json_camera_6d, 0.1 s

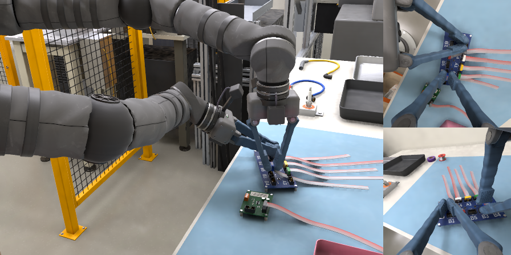R 193 50 947, 88 42 21, 1 45 -90, 0. L 176 78 864, 8 89 44, 100 -8 -3, 5. Camera 505, -3 -90 -44
{"right": {"position": [0.193, 0.050, 0.947], "rotation": [0.470, -0.792, -0.390, 0.007, 0.445, -0.895], "gripper": 0.000}, "left": {"position": [0.176, 0.078, 0.864], "rotation": [-0.005, -0.442, 0.897, 0.997, -0.076, -0.031], "gripper": 0.005}}

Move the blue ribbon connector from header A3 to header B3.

{"right": {"position": [0.192, 0.065, 0.953], "rotation": [0.469, -0.793, -0.390, 0.010, 0.446, -0.895], "gripper": 0.000}, "left": {"position": [0.176, 0.079, 0.865], "rotation": [-0.006, -0.446, 0.895, 0.997, -0.070, -0.028], "gripper": 0.000}}
